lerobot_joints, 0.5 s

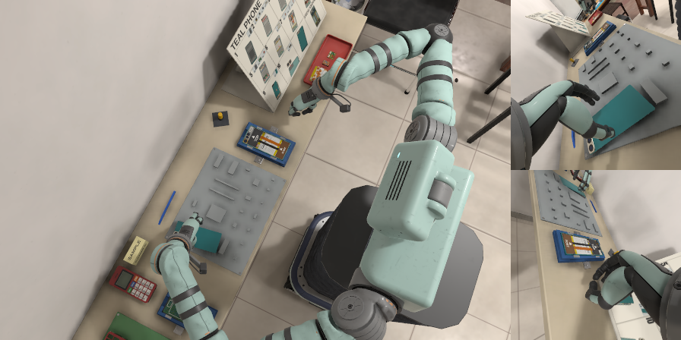R joints 27 86 -15 135 94 -67 38, 414 -250 66, 0 1 -100, 80 61 0, 0, tips 14 31 90, 15 48 92, 5 37 62. L joints 62 62 -43 91 124 -80 -21, 543 204 37, 0 0 -100, -22 98 0, 55, tips 13 -6 105, 20 -74 106, 5 -74 106. Torso joints 195. Base. Camera 307 298 1257, 13 -26 -96, -91 -42 0
{"right_j1.pos": 26.5, "right_j2.pos": 86.0, "right_j3.pos": -14.9, "right_j4.pos": 134.9, "right_j5.pos": 93.9, "right_j6.pos": -66.6, "right_j7.pos": 37.8, "right_grip.pos": 0, "right_thumb_x.pos": 14.4, "right_thumb_y.pos": 31.0, "right_thumb_z.pos": 90.4, "right_index_x.pos": 15.4, "right_index_y.pos": 47.8, "right_index_z.pos": 91.5, "right_middle_x.pos": 5.4, "right_middle_y.pos": 37.0, "right_middle_z.pos": 62.0, "left_j1.pos": 61.6, "left_j2.pos": 61.6, "left_j3.pos": -43.3, "left_j4.pos": 91.0, "left_j5.pos": 123.9, "left_j6.pos": -80.4, "left_j7.pos": -20.6, "left_grip.pos": 68, "left_thumb_x.pos": 12.5, "left_thumb_y.pos": -6.1, "left_thumb_z.pos": 104.9, "left_index_x.pos": 20.0, "left_index_y.pos": -73.5, "left_index_z.pos": 105.6, "left_middle_x.pos": 5.2, "left_middle_y.pos": -73.8, "left_middle_z.pos": 105.8, "t1.pos": 195.4, "forward.pos": 0.0, "left.pos": 0.0, "turn_left.pos": 0.0}

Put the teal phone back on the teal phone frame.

{"right_j1.pos": 26.5, "right_j2.pos": 86.0, "right_j3.pos": -14.9, "right_j4.pos": 134.9, "right_j5.pos": 93.9, "right_j6.pos": -66.6, "right_j7.pos": 37.9, "right_grip.pos": 0, "right_thumb_x.pos": 14.5, "right_thumb_y.pos": 30.8, "right_thumb_z.pos": 90.9, "right_index_x.pos": 15.6, "right_index_y.pos": 47.5, "right_index_z.pos": 91.6, "right_middle_x.pos": 5.4, "right_middle_y.pos": 37.0, "right_middle_z.pos": 61.9, "left_j1.pos": 60.5, "left_j2.pos": 60.9, "left_j3.pos": -43.0, "left_j4.pos": 89.9, "left_j5.pos": 124.5, "left_j6.pos": -80.7, "left_j7.pos": -23.4, "left_grip.pos": 90, "left_thumb_x.pos": 12.6, "left_thumb_y.pos": 3.0, "left_thumb_z.pos": 104.7, "left_index_x.pos": 20.0, "left_index_y.pos": -81.7, "left_index_z.pos": 105.5, "left_middle_x.pos": 5.2, "left_middle_y.pos": -82.2, "left_middle_z.pos": 105.7, "t1.pos": 195.4, "forward.pos": 0.0, "left.pos": 0.0, "turn_left.pos": 0.0}
